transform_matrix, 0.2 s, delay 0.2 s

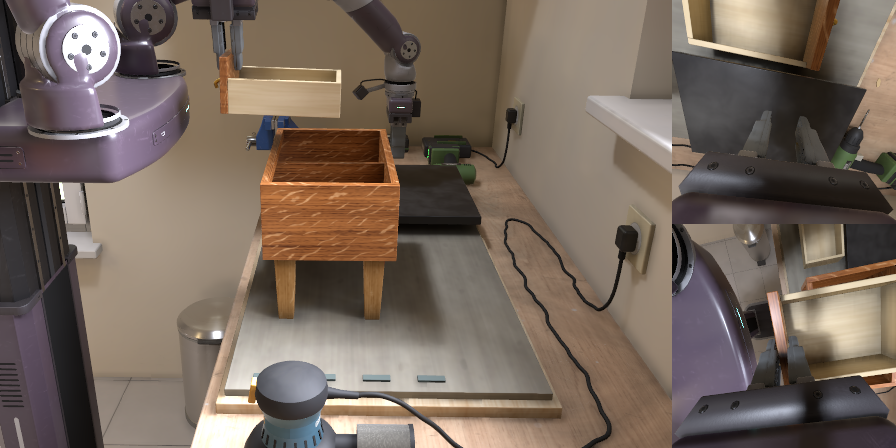R 238 22 403, 0 21 -98, 100 0 0, 16. L 546 370 151, 0 0 -100, 1 100 0, 36. Base. Camera 413 -1089 589, 0 92 -39, 100 1 1
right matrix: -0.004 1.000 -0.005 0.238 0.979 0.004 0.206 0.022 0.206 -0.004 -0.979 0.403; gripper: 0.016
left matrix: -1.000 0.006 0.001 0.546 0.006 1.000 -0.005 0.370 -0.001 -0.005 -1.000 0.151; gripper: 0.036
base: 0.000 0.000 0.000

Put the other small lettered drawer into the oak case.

right matrix: -0.005 1.000 0.008 0.241 0.977 0.003 0.211 0.020 0.211 0.009 -0.977 0.403; gripper: 0.000
left matrix: -1.000 0.006 -0.002 0.549 0.006 1.000 -0.003 0.369 0.002 -0.003 -1.000 0.150
base: -0.034 0.007 0.000
